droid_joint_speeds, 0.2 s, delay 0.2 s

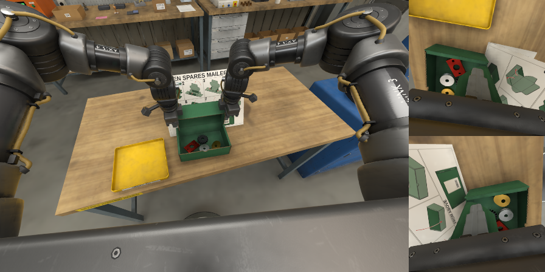R joints 102 18 -113 96 -67 4 71, 561 -146 150, 11 2 -99, -99 -10 -11, 0. L joints 104 9 -116 96 -65 5 93, 539 89 150, 11 1 -99, 99 11 11, 0. Torso joints 798. Base. Head -5 55. Camera 120 -6 643, 57 -5 -82, -9 -100 0

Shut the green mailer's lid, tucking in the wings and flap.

[0.00, 0.15, 0.03, 0.55, 0.02, -0.36, 0.33, 1.00, 0.05, 0.01, -0.03, 0.53, 0.06, -0.37, 0.51, 1.00, -0.004, 0.000, 0.000, 0.00, 0.00, 0.00]
